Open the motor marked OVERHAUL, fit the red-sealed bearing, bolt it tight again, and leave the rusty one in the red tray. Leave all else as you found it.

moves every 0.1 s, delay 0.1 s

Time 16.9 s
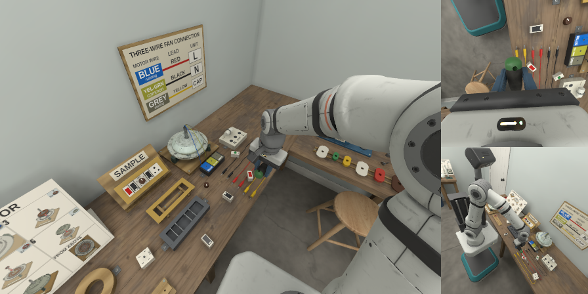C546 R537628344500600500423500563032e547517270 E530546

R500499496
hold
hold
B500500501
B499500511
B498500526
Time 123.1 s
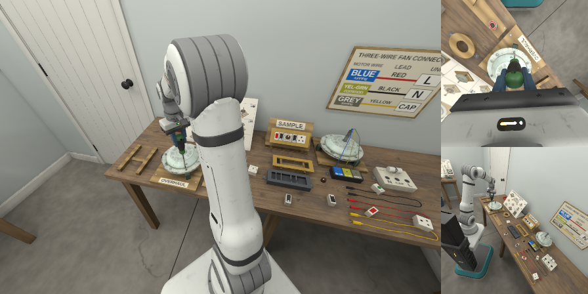C542 R456620387500600500423500436031e495521312 E465543

R500511500500496500500
R499506500500476500500
R499505499500456500500
R499505499499445500500
R499505499499443500500
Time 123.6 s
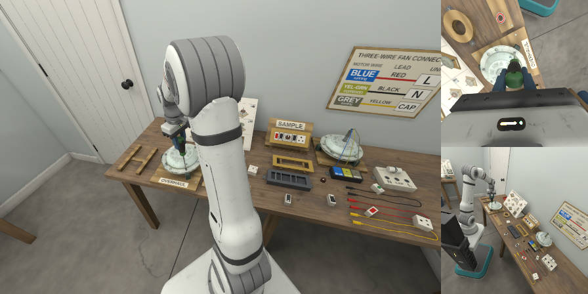C542 R455622387500600501456501410031e495522314 E465543

R499505499499442500500
R499504499499442500500
R499504498499443500500
R499504498500443500500
R500504498499442500500
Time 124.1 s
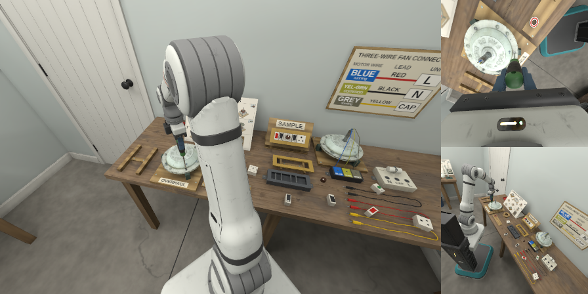C542 R455623387501600501556500417031e494522314 E465543

R500504499499442500500
R500504499499442500500
R500504498499443501500
R500504499499443500500
R500504499499442500500
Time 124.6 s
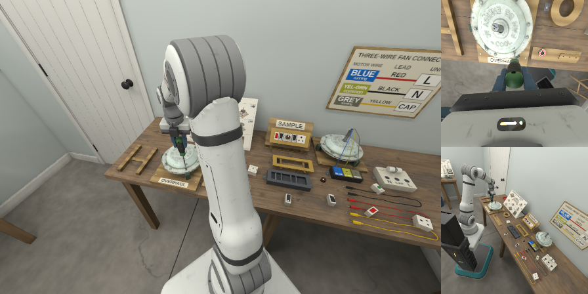C542 R456623386501600501600499507031e495522313 E465543

R500504499499442500500
R501504499499442501500
R501504500499442500500
R500504500499443500500
R500504500499443500500
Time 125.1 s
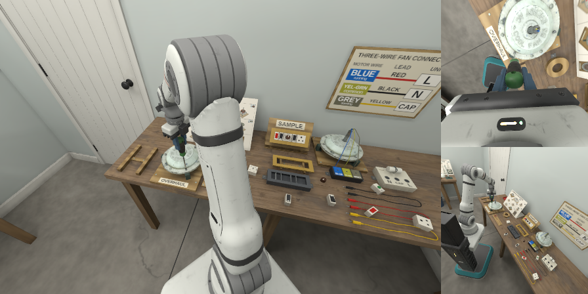C542 R456623387501600501543499590031e495521313 E465543

R500504500499442500500
R500504500499442500500
R500504500499443500500
R500504500499443500500
R499504500499442500500
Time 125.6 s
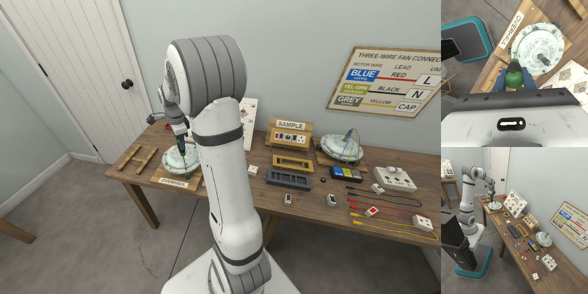C542 R456622387500600501444499583031e495522313 E465543

R499504500499442500500
R499504500499442500500
R499504500499443500500
R499504500499447500500
R499504499500466500500
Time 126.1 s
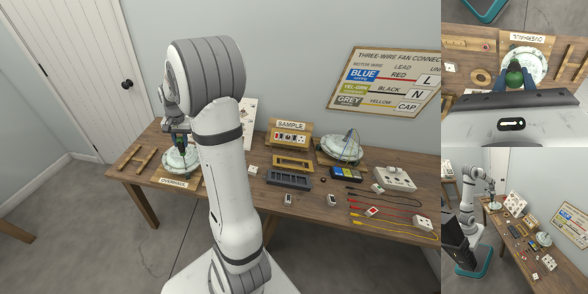C542 R456622388500600501400500494031e495522314 E465543

R499504499500486500500
hold
hold
R500499500
R500494500499504501500
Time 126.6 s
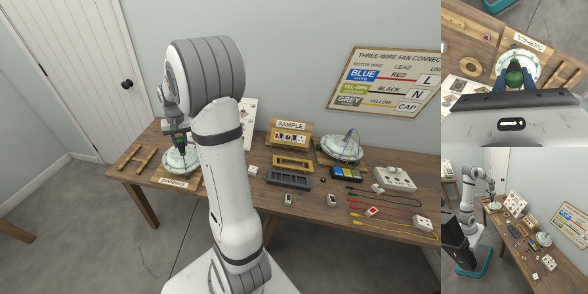C542 R456622387500600501404501473031e495522314 E465543

R500493499499525501500
R501496499500548501500
R501499499500559500500
R501500499499560500500
R501499499499561500500
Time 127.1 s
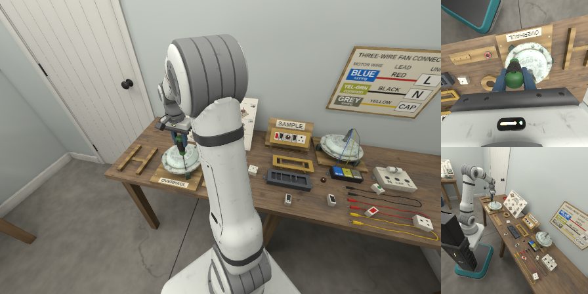C542 R456621387500600500409500540031e495521313 E465543

R501499499500561500500
R500499499500561500500
R499500498499561500500
R499500498499561500500
R499500499500561500500
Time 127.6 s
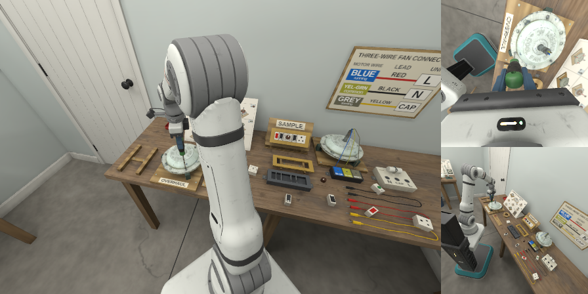C542 R456621386500600500496500600031e495521312 E465543

R499500499500561500500
R499500499500561501500
R499500500500561501500
R500499500499561500500
R499499500499561500500
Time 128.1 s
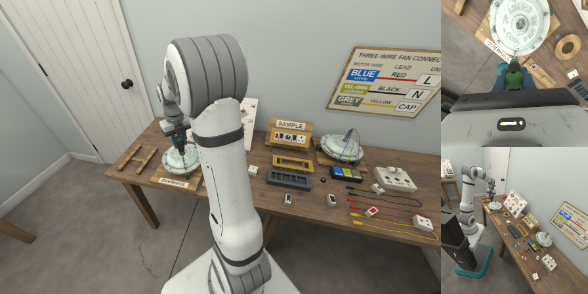C542 R456621386500600500583500556031e495521312 E465543

R499500501500562501500
R499500501500562501500
R500499501500561500500
R500499501500561500500
R499500501500561500500
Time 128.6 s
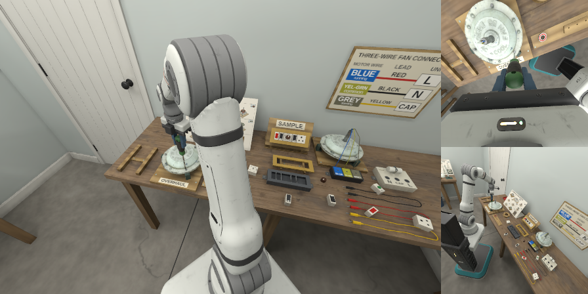C542 R455621386500600500580500440031e495521313 E465543

R500500501500561501500
R500500501500557501500
R500499500500536500500
R500499500500514500500
hold
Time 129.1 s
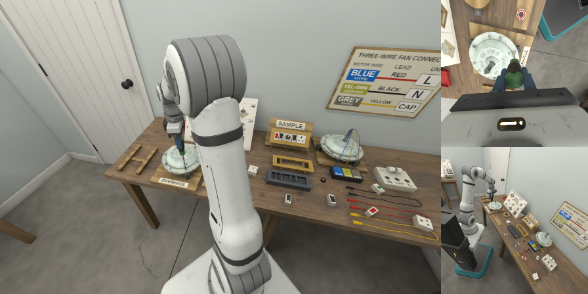C542 R455621387500600500505500400031e495521313 E465543

hold
R501500500
R502502500
R502506500
R501508500500496500500
R500506499500475500500
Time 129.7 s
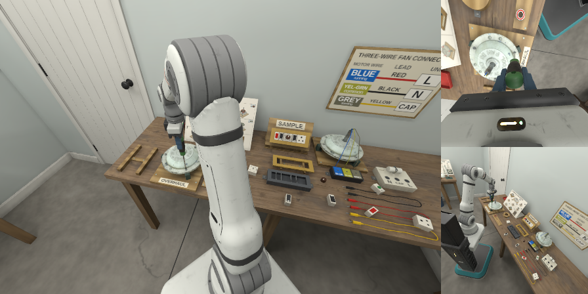C542 R456622387500600500505500400031e495522313 E465543

R500505499500452499500
R500504499500441499500
R500504499500439499500
R500504498500439499500
R500504499500438499500
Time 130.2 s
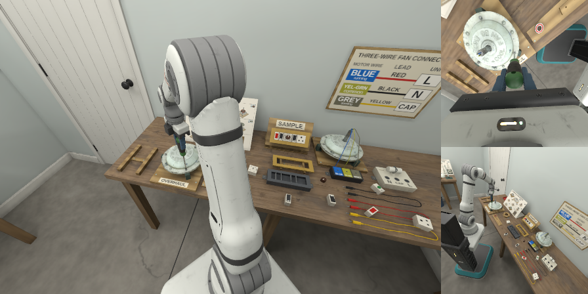C542 R456622387500600500574501433031e495522313 E465543

R501504499500438500500
R501504499499438500500
R501504499500438499500
R501504499500438499500
R501504499499438499500
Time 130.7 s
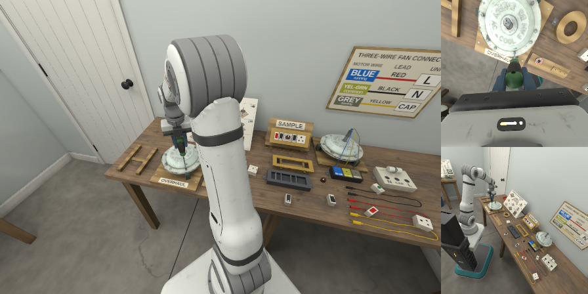C542 R456622386500600501596500527031e495521313 E465543

R501504500499438499500
R501504500499439499500
R501504500499439500500
R501504500499438499500
R500504500500438499500
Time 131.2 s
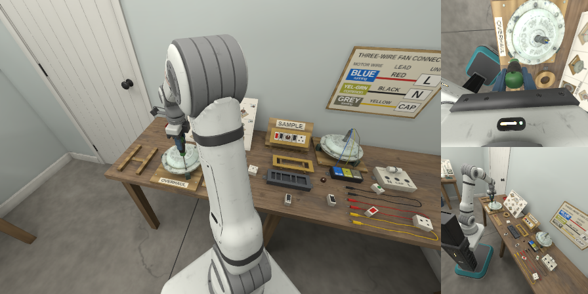C542 R457622387500600501506499600031e495521313 E465543

R500504500500438499500
R500504500499438499500
R500504501499438499500
R500504500500438499500
R500504500500438499500
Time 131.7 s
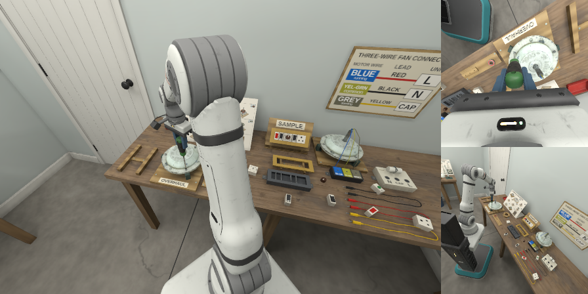C542 R457622387500600501413499548031e495522313 E465543

R499504500500442499500
R499504500499463499500
hold
hold
hold
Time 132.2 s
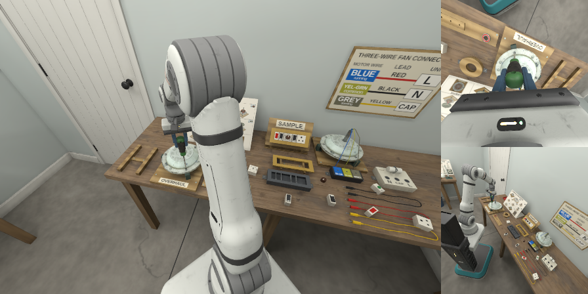C542 R456622388499600500404500474031e495522314 E465543

R500499499
R500494499499503499500
R501493499499524500500
R501496499500547500500
R501500499500559500500
R500500499500561500500
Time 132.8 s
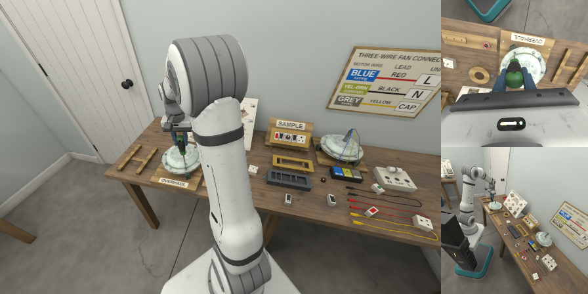C542 R457621387500600500400500497031e496521313 E465543

R501499499500561500500
R501499499500561500500
R500500498500561500500
R499500498499561501500
R500500499499561501500
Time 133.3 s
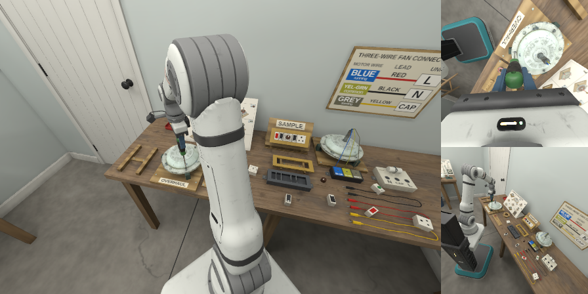C542 R457621387501600500464500593031e496521312 E465543

R500500499500561500500
R499500499500561500500
R498499499500561500500
R499500500499561501500
R499500500499561501500
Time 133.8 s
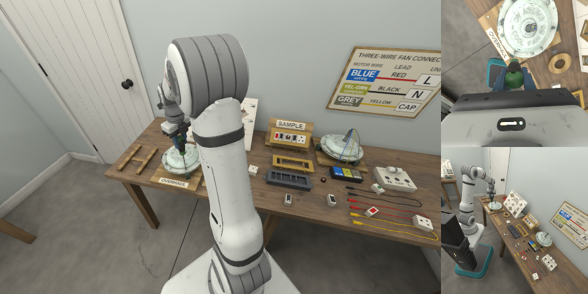C542 R456621386500600500559500581031e496521312 E465543

R499500500500562500500
R499500500500562500500
R499500501500561501500
R500500501500561501500
R500499501499561500500
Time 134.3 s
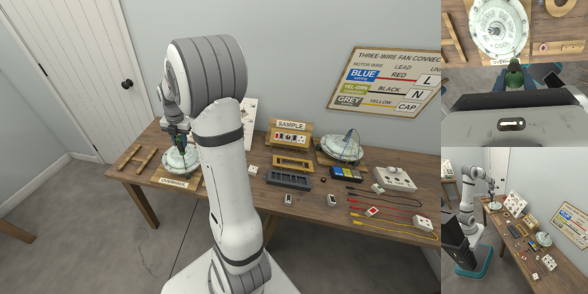C542 R456621386500600500595500470031e495521312 E465543

R500499501499561500500
R500500502500561500500
R500501501500557500500
R500504500500536500500
R500507500500510500500
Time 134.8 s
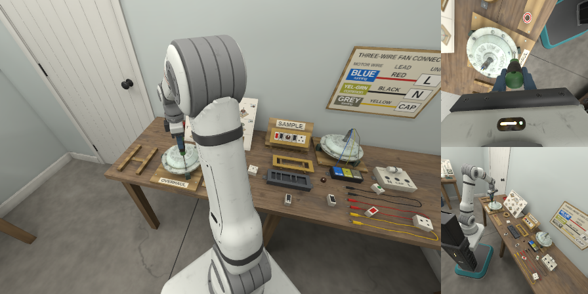C542 R456621387500600500517500401031e495522313 E465543

R500506499501478500500
R500505498500452500500
R500505499500440499500
R500504499499438499500
R501504499500438499500
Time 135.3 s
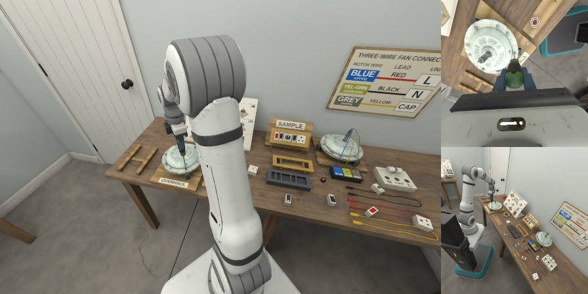C542 R456622387500600501558501418031e495522313 E465543

R501504499500438500500
R501504499500438500500
R501504499500438499500
R501504499500438499500
R501504499500438499500
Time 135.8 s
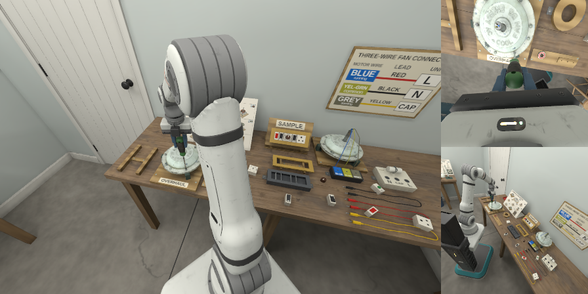C542 R456622387500600501600500505031e495521313 E465543

R501504500499438499500
R501504500499437499500
R501504500500437499500
R501504500500438500500
R501504500499438499500
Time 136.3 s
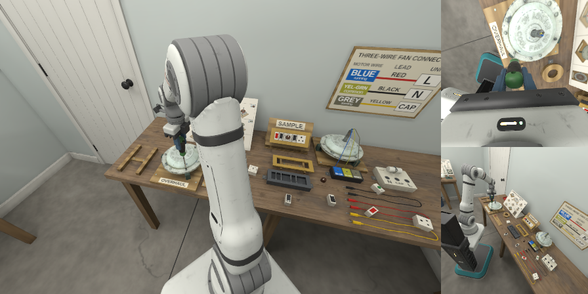C542 R456622387500600501528499596031e495521313 E465543

R500504501499438499500
R500504500500438499500
R500504500500438499500
R500504500500437499500
R500504500499437499500
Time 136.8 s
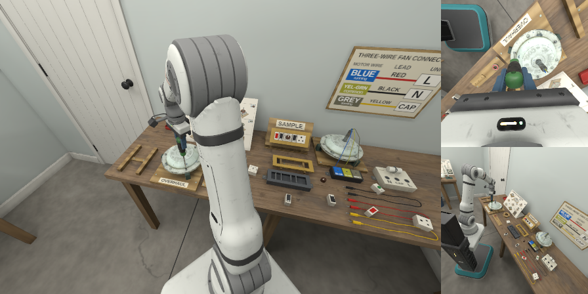C542 R457622387500600501426499567031e495521313 E465543

R500504500500438499500
R499504500500442499500
R499504500500463499500
R500504500499485499500
hold
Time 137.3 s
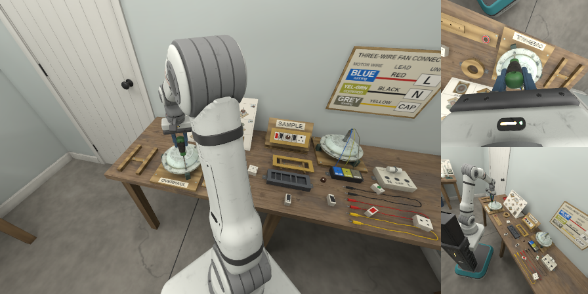C542 R456622388500600501403500476031e495522313 E465543

hold
R500499499
R500494499499504500500
R501493499499524500500
R502496499500547500500
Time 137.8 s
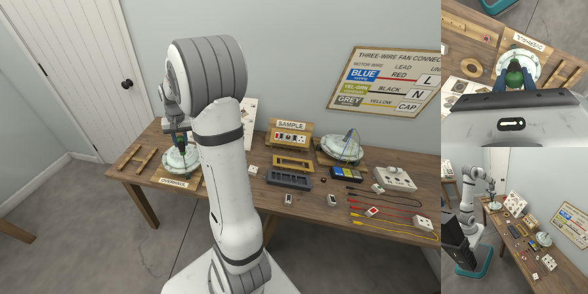C542 R456621387500600500402500479031e495521313 E465543

R501499500500559500500
R500500499500561500500
R500500499499561500500
R500500498499561500500
R501500499500561500500
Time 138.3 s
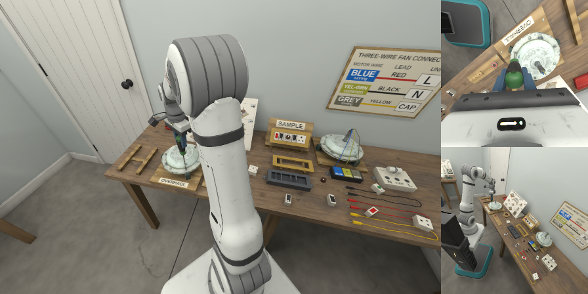C542 R457621387500600500435500576031e496521313 E465543

R500499498500561500500
R499499498500561500500
R499500499500561500500
R499500500500561501500
R500500499499561501500
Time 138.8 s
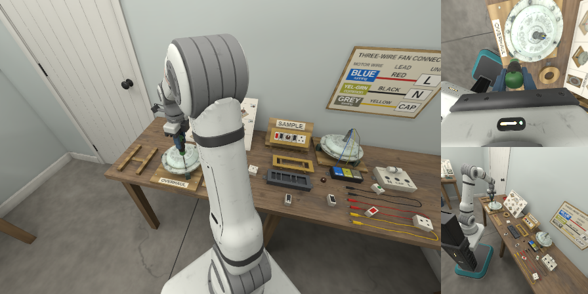C542 R456621386501600500540499592031e496521312 E465543

R500500499499561501500
R499500500500561500500
R499500500500561500500
R499500500500562500500
R499500501499562501500
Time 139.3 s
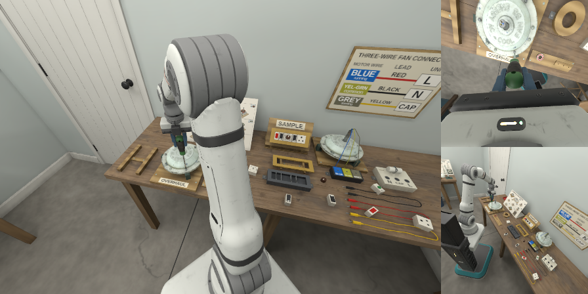C542 R456621386500600500600500504031e496521312 E465543

R499500501499561501500
R499499501500561500500
R500499501500561500500
R500500501500561500500
R501501502500557500500
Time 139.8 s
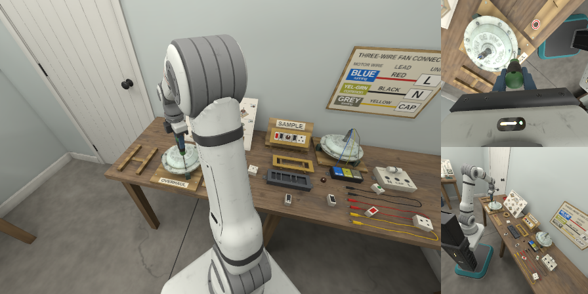C542 R456621387500600500547500411031e495521313 E465543

R500504501500536500500
R500507500500510500500
R500506499500478500500
R500505498500452500500
R500505498500440499500
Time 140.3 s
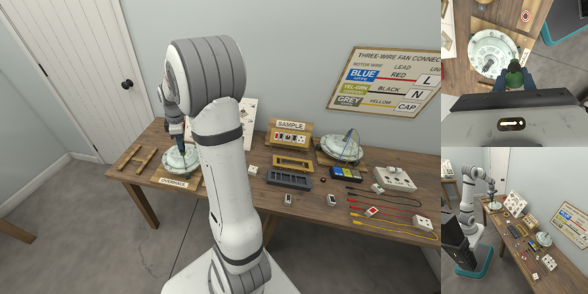C542 R456622387500600501528501404031e495522313 E465543

R500504498500438499500
R501504499499438499500
R501504499499438499500
R501504499500438499500
R501504498500438499500
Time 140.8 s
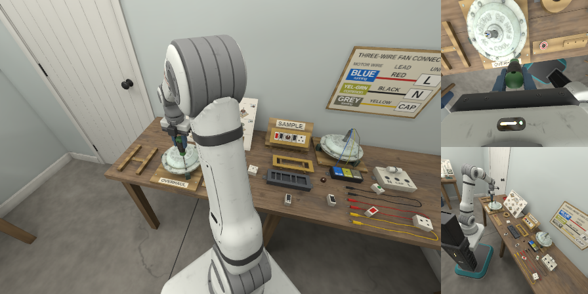C542 R456622387500600501599500483031e495521313 E465543

R501504499500438499500
R501504499499438499500
R501504500499438499500
R502504500499437499500
R502504500499437500500
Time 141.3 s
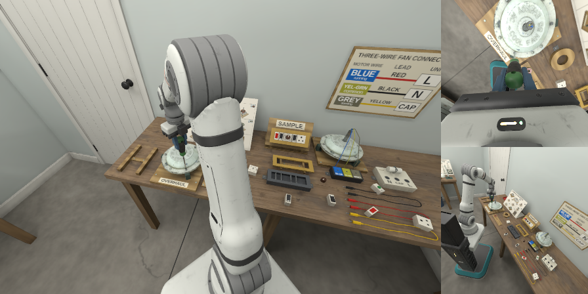C542 R456622387500600501558499581031e495521313 E465543

R501504500500438500500
R500504500500438499500
R500504500500438499500
R500504500500438499500
R500504500500438499500
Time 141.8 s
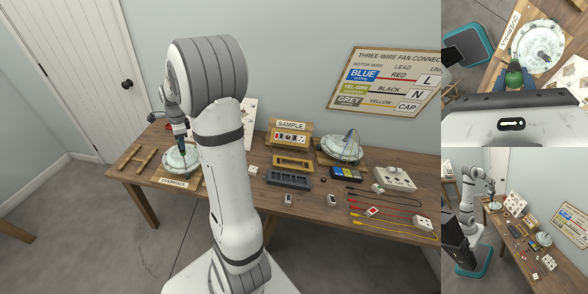C542 R457622387500600501452499588031e495521313 E465543

R500504501500437499500
R500504501499437499500
R499504500500438499500
R499504500500442499500
R499504500500463499500
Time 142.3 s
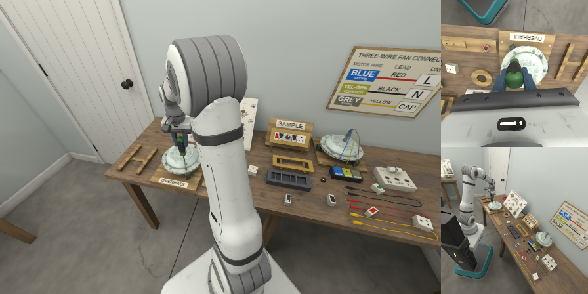C542 R456622387500600501400499506031e495522313 E465543

R500504500499485500500
hold
hold
R500499499
R500494499500504500500
R501493499499524500500
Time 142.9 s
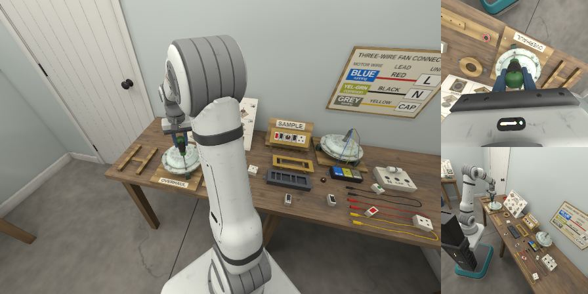C542 R456622388499600500404500473031e495522313 E465543

R501496499499547500500
R501500500499559500500
R500500499500561500500
R501499498500561500500
R500499498500561500500
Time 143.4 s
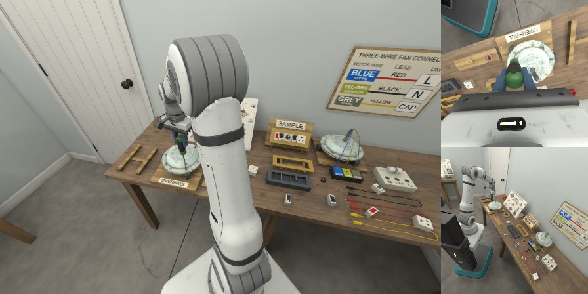C542 R457621387500600500408500540031e496521312 E465543

R500500499499561500500
R500500499499561500500
R500500499500561500500
R499500499500561500500
R499500499500561500500
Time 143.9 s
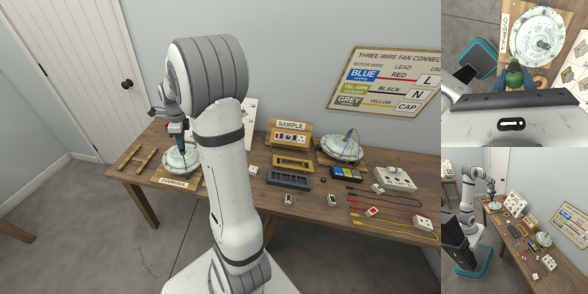C542 R457621386500600500507500600031e496521312 E465543

R499500499499561501500
R499500499499561501500
R499499500500562500500
R499500501500561500500
R499500500500561501500
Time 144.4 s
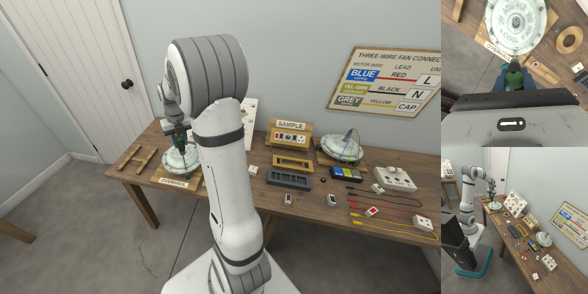C542 R456621386500600500593500536031e495521312 E465543

R499500500500561501500
R499499501500561500500
R500500501499561500500
R500500501499562501500
R500499501500562501500
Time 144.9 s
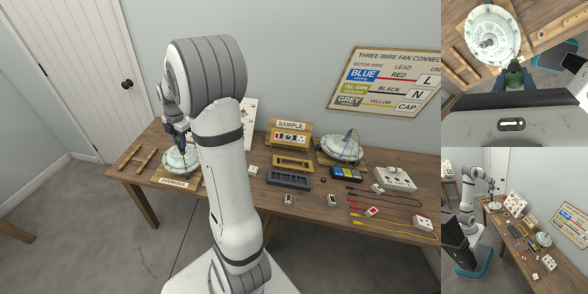C542 R456621386500600500573500432031e495521313 E465543

R500500501500557500500
R500504501500536500500
R500508501500509500500
R500506499500477500500
R500505498500453499500
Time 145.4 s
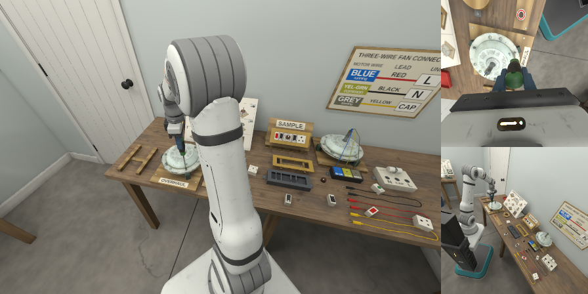C542 R456622387500600500507500400031e495522313 E465543

R500505498500441499500
R501504498500438499500
R501504499499438499500
R501504499499438499500
R501504499499438499500
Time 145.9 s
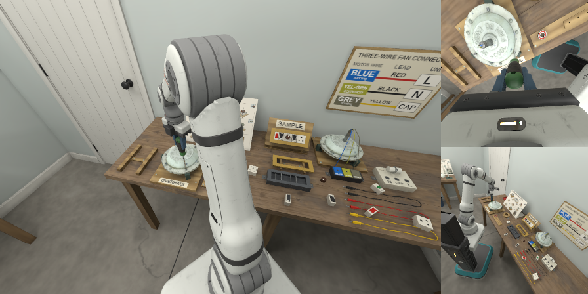C542 R456622387500600501581501442031e495521313 E465543

R501504498500438500500
R501504499500438499500
R501504499500438499500
R501504500499437499500
R502504500499437500500
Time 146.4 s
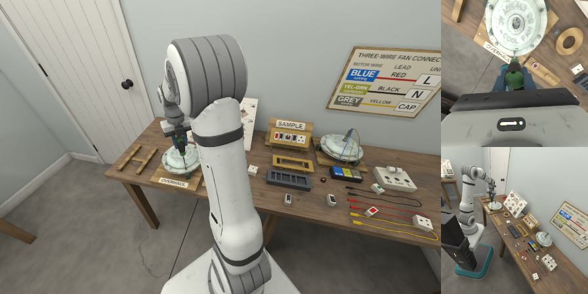C542 R456622386500600501588500548031e495521313 E465543

R501504500500438499500
R501504500500438499500
R500504500500438499500
R501504501499438499500
R500504500500438499500
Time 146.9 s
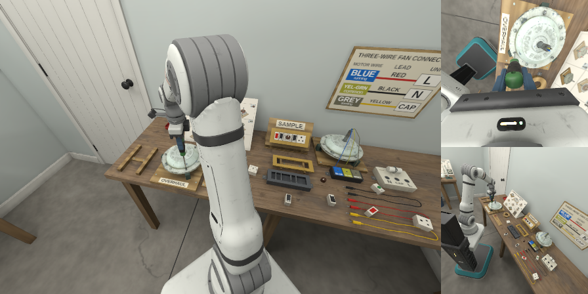C542 R457622387500600501495499600031e495521313 E465543

R500504500500438499500
R500504500500437499500
R500504501499437499500
R499504501499438499500
R499504500500442499500
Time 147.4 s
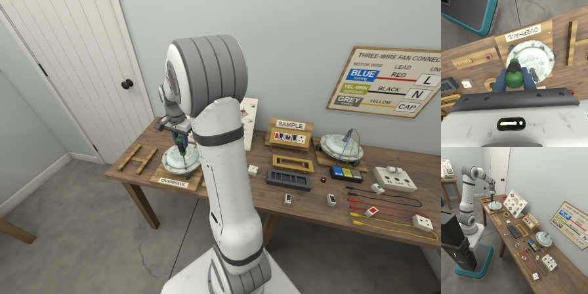C542 R457622387500600501404499528031e495521313 E465543

R500504499500463499500
R500504499500485500500
hold
hold
R500499500
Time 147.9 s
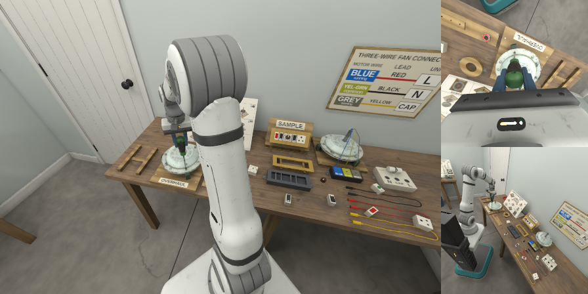C542 R456622387499600501404500473031e495521313 E465543

R500494500499504500500
R501493499499525500500
R501496499500547500500
R501499499500558500500
R500500499499561500500
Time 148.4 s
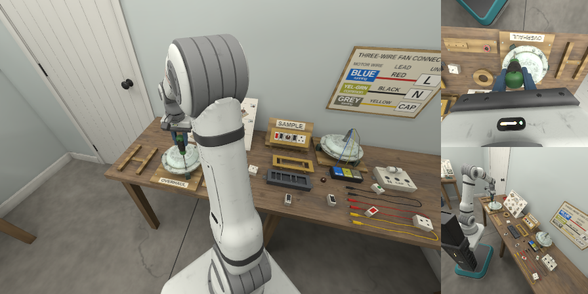C542 R457620387500600501402500519031e496521312 E465543

R500500499499561500500
R500500499500561500500
R500500499500561500500
R500499498500561500500
R500500499500561501500
